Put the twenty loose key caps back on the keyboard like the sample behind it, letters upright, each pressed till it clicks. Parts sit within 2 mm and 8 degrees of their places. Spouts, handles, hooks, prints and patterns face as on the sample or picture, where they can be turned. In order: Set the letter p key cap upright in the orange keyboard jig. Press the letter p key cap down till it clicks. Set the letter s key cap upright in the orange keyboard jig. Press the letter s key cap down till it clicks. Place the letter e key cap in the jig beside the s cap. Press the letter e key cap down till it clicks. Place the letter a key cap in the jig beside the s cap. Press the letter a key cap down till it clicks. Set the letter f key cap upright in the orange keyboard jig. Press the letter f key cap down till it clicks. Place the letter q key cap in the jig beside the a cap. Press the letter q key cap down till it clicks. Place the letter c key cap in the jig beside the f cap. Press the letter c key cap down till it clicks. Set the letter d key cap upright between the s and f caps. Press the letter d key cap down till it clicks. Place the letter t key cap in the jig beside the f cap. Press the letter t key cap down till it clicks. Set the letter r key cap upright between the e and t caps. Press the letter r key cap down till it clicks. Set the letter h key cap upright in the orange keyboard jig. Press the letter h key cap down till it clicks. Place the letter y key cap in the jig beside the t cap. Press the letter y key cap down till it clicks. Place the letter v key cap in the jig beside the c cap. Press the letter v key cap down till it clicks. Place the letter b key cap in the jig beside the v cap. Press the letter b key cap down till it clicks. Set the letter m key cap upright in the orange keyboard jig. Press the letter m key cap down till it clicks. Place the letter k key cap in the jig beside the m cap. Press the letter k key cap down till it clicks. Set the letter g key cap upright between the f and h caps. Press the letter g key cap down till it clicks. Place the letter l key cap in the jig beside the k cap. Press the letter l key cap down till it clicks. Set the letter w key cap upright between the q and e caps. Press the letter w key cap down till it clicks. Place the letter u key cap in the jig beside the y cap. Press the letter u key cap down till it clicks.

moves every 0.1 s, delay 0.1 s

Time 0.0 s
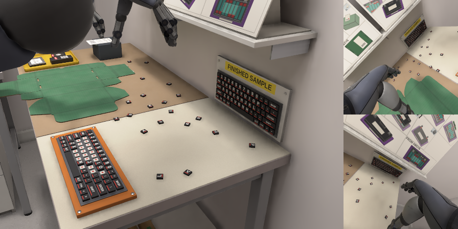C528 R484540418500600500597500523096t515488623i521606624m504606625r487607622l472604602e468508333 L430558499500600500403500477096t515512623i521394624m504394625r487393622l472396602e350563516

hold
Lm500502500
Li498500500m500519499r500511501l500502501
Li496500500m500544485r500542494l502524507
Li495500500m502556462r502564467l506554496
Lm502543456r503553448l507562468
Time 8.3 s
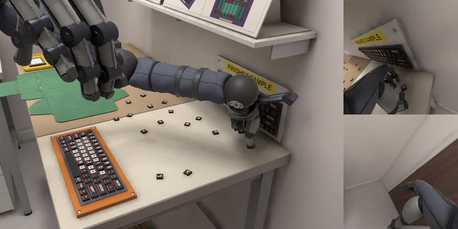C528 R475519319500600500585500447096t515488623i521606624m504606625r487607622l472604602e403487271 L553613429513599497478500403015t517474606i517432608m506456575r490460566l478461559e468564441

L501510501500498500500
L500507500
L499505500
hold
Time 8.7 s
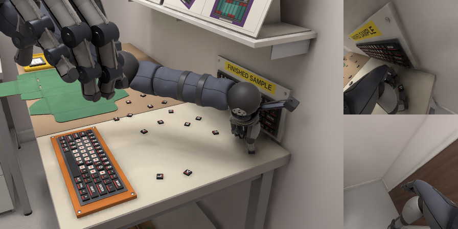C528 R475519319500600500585500447096t515488623i521606624m504606625r487607622l472604602e403487271 L554617430514599497481500402015t517474606i517432608m506456575r490460566l478461559e468564438

L500504500500500500500
Lt500500501
hold
L500503500t501496501i500504501
L500502500
L500501501t501496500i501505500
Lt500497500i500505500
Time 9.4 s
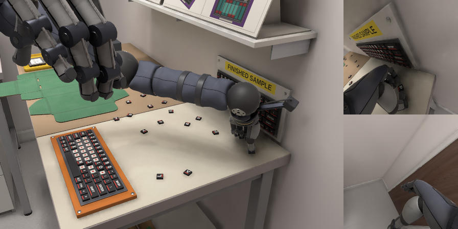C528 R474519319500600500585500447096t515488623i521606624m504606625r487607622l472604602e403487271 L554617430514599497481500402011t517472606i517434608m506456575r490460566l478461559e468564438

L499501500i501505500
Lt500498500i500505500
Lt500498500i501505500
Lt500497500i500505500
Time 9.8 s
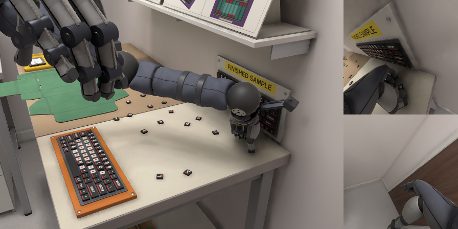C528 R475519319500600500585500447096t515488623i521606624m504606625r487607622l472604602e403487271 L554617430514599497481500402006t517469606i518440608m506456575r490460566l478461559e468565439

L500500500t500501500i500501500m500500499
L500496500t500498498i500502498m500500497r500500498l500499498
L499490500500501500500i501503497r500500497l501500497
L496481499500508500500t501495498i501504498m500500497l501499497
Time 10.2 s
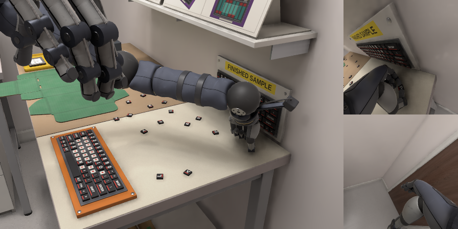C528 R475519319500600500585500447096t515488623i521606624m504606625r487607622l472604602e403487271 L554616430514599497481500402005t517469606i518441608m506457574r490460566l478461559e468564439

L491475497500517500500m500500497r500500497l501499498e491495531
L483477496500529500500t500497499m500500497r500500497l500500498e483494547
L477483494500539500500m500500497l500500498e476490557
L474491492500546500500m500500497r500500497l500500498e472483559
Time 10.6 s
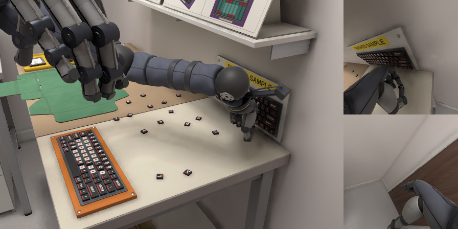C528 R475519319500600500585500447096t515488623i521606624m504606625r487607622l472604602e403487271 L550607429513599494458500409004t518467606i519441608m506456570r490460562l479460556e464563451

L473497490499548500500e473473557
L473500490499549501500m500500497r500499498l500499498
L473500489500550501500
L473499489499550500500
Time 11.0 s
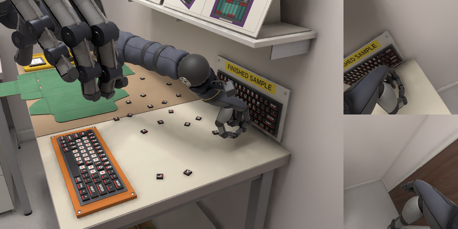C528 R475519319500600500585500447096t515488623i521606624m504606625r487607622l472604602e403487271 L539605425506599488410500456004t518467607i519441608m506456566r490460559l479460553e453553474

L473499489499548500500t500497498m500499499r500499499
L477499491499542500500
L480500492499537500500e505458507
L483499493499534500500
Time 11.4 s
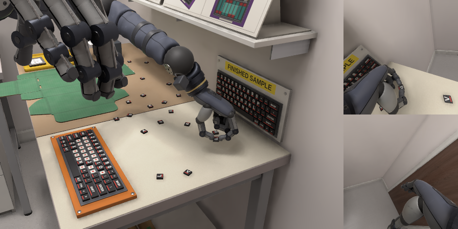C528 R475519319500600500585500447096t515488623i521606624m504606625r487607622l472604602e403487271 L528605420498599487401500516004t518467607i519441608m506456565r490459558l478459552e450532486

L485498494499531500500
L485499494499530500500
L484500493499531500500
L479500492500537500500e497522498
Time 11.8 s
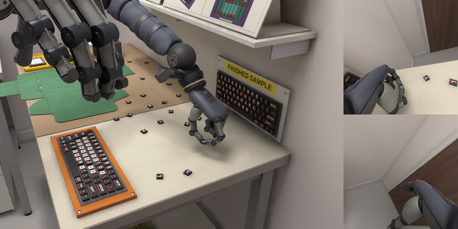C528 R475519319500600500585500447096t515488623i521606624m504606625r487607622l472604602e403487271 L519605417491599490424500565004t518467607i519441608m506455564r490458558l478459552e452525486

L475500490500544500500e498533494
L472500489499548500500
L472499488499550500500
L471500488500550500500
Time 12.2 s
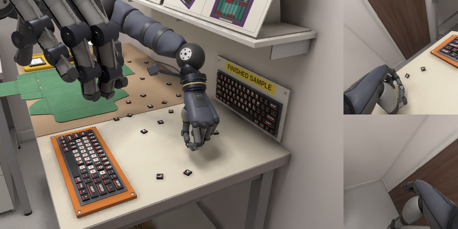C528 R475519319500600500585500447096t515488623i521606624m504606625r487607622l472604602e403487271 L511605414487599496465500594004t518467607i519441608m506455564r490458558l478459552e451536484

L471500488501550500500
L470500489501549500500
L470500490501549500500
L470500490501549500500
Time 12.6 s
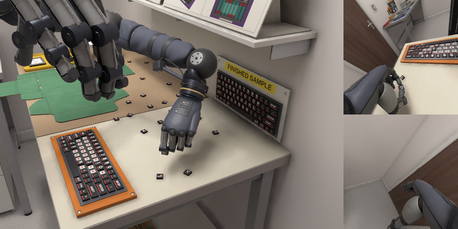C528 R475519319500600500585500447096t515488623i521606624m504606625r487607622l472604602e403487271 L498605409487599505536500593004t518467607i519441608m506455564r490458558l478459552e456548474

L471500490501549500500
L471500489501549500500e517504477
L470500489501549500500e521491480
L470500490500549500500e523482482
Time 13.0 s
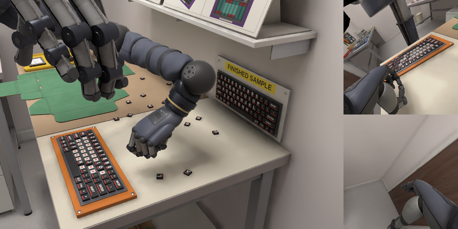C528 R475519319500600500585500447096t515488623i521606624m504606625r487607622l472604602e403487271 L486605405494599512589500546004t518467607i519441608m506455564r490458558l478459552e463553464

L470500491500549500500e523480480
L470501492500548500500e523480477
L470502492501548500500e522482473
L471506492501547500500e521483469
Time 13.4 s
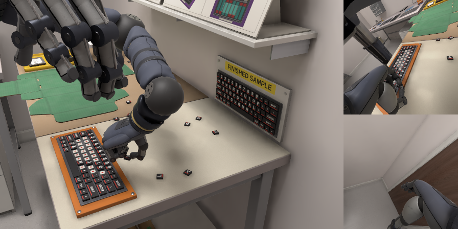C528 R475519319500600500585500447096t515488623i521606624m504606625r487607622l472604602e403487271 L472605400505599512594499467004t518467607i519441608m506455564r490458558l478459552e472545456

L472510493501545501500e520483466
L478511495501536501500e516486470
L485509497500525501500e510491477
L492505498500513501500
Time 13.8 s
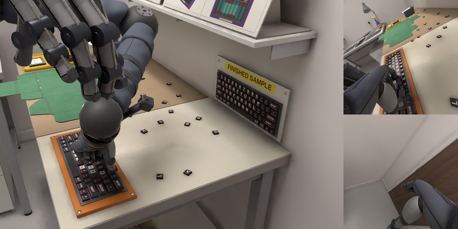C528 R475519319500600500585500447096t515488623i521606624m504606625r487607622l472604602e403487271 L462608397512599508560500420004t518467607i519441608m506455564r490458558l478459552e481538443

hold
L499501501500500500500
hold
Li500504499
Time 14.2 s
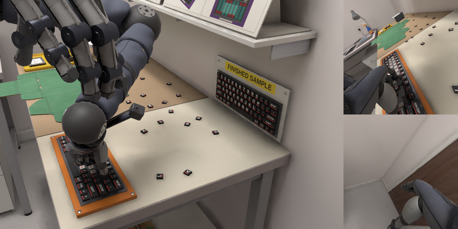C528 R475519319500600500585500447096t515488623i521606624m504606625r487607622l472604602e403487271 L460610396512599506546500411004t518467607i519441608m506455564r490458558l478459552e482537439

L499502501t500499499i500502499
L499505502t500501500i500499500
L499506502t500502500i500498499
L500504501t500504502i500496500
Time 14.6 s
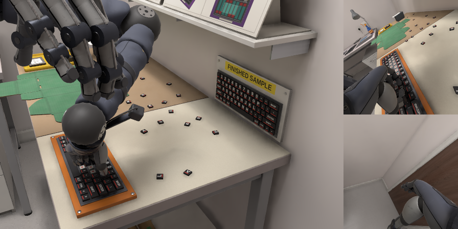C528 R475519319500600500585500447096t515488623i521606624m504606625r487607622l472604602e403487271 L459611397513599506546500411004t518467607i518441608m506455564r490458558l478459552e481538440

L500502500t499508501i499491500m500501503r500500502l500500502
Li499491500m500500506r500502503l500500503
L500498500t499508501i499492500m500501507r500503504l500501503
L500495500500499501500t499506500m500500506r500502504
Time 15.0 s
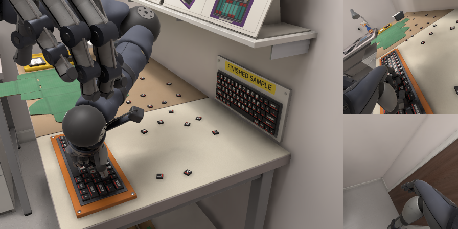C528 R475519319500600500585500447096t515488623i521606624m504606625r487607622l472604602e403487271 L459612397513599506546500411010t518471607i518435608m506456566r490458559l478459553e481538440

L498494505499499508500t500502500i499500500m500500504r500500502l500500502
L495496511498500516500t500498499i500502500r500500502l500500502
L495499512497500517500r500500502
L496501509497500512500m500500501l501501503
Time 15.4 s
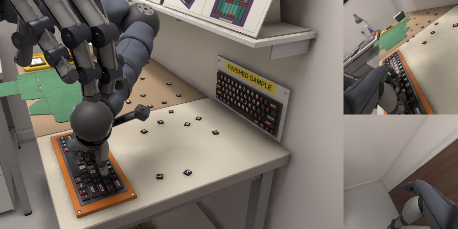C528 R475519319500600500585500447096t515488623i521606624m504606625r487607622l472604602e403487271 L458610399501600505546504411018t517477607i517431608m506456573r490460563l478460557e480537444

L498504505499500507500r500499502
L499507502t500499500l500500501
L499510500l500500501
L499511500
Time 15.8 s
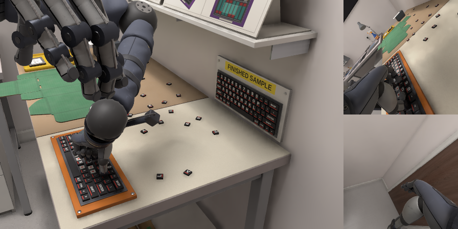C528 R475519319500600500585500447096t515488623i521606624m504606625r487607622l472604602e403487271 L456611402489599502546507411015t517474606i517432608m506456574r491460566l479461559e479537448

L499510501
hold
Lt500500502i500501500l500500499
Lt500498502i500503500m500500497r500500497l500500497
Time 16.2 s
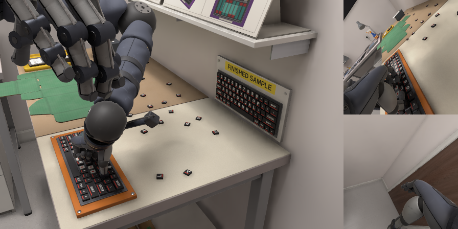C528 R474519319500600500585500447096t515488623i521606624m504606625r487607622l472604602e403487271 L456612401490599502546507411014t517473604i517431607m506456574r490460566l479461560e479537447

Ll501500497
L499505502t500499502m500500497
L499500502t500499502i500502500m500500497r500500497l501499498
L499493502m500500497l500500498
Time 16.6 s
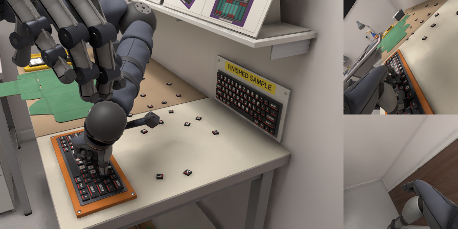C528 R474519319500600500585500447096t515488623i521606624m504606625r487607622l472604602e403487271 L456612401490599502546506411012t517472604i518434606m506456571r491460563l479461557e479537447

L499485501t500502502i499498501m500500503r499500502l500500502
L499468500497500498500m500500505r499499504
L499451500494499497500m500500505l500500503e498474518
L500441501495499497500r500500502l500500502e498471517
